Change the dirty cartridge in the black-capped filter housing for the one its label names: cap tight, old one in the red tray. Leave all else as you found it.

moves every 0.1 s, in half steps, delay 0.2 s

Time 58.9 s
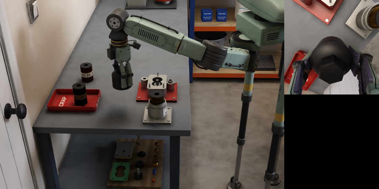C532 R472694592500600500554500416076e555665575

R554484473500418500500e557476481
R556494473502420500500e561478481
R556496471502420500500e561484481
R558500469502416498500e554502475
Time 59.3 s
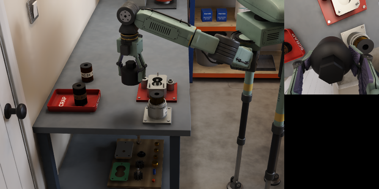C532 R483688586499600500593501462076e565659573

R556498471500418498500e554502479
R558500471500420498500e557500483
R558500473500420500500e555506481
R548506476500426500500
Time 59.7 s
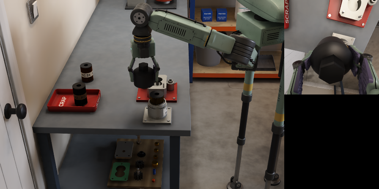C532 R495688580500600500597500523076e578657569

R536518479502436500500
R523528488502450500500
R512532495500466500500
R504522500500484498500
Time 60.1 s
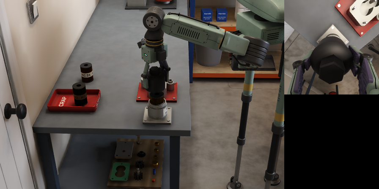C532 R504690575499600500574501568076e589658565

hold
R500500500500500500500
hold
R500500500500496500500
R500510500500484500500
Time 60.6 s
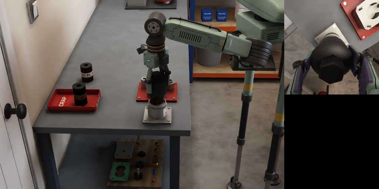C532 R505694575500600500566500575076e592658565

R500522500500474500500e508494503
R498534500500476500500
R500540500500486500500
R500540500
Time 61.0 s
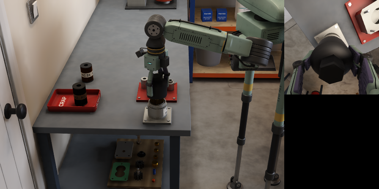C532 R505698575500600500555500583076e593658565

R500532500
R500518500
R500512498
hold
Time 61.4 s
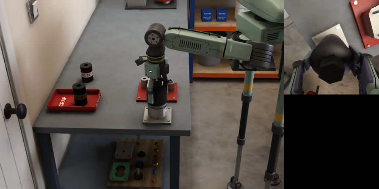C532 R505705575500600500552500586077e593661563

hold
R502508500498500502500
R502504500
R502502500
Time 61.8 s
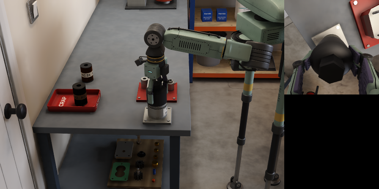C532 R505705575500600501552499586077e593661563

R502500502
hold
hold
R500502500
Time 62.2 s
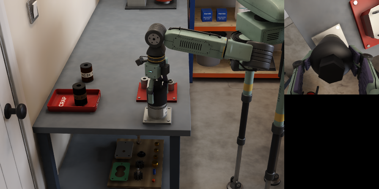C532 R505705575500600500552500586076e594661563

R500506500
R500506500
R500504500
hold
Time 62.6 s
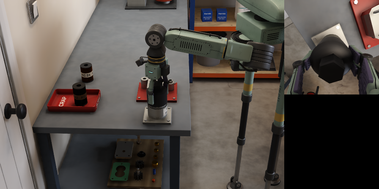C532 R506706575500600500552500586077e594661563

hold
R498504500500514500500
R498504500500534500500e498508496
R498504500500554500500
R498504500500570500500
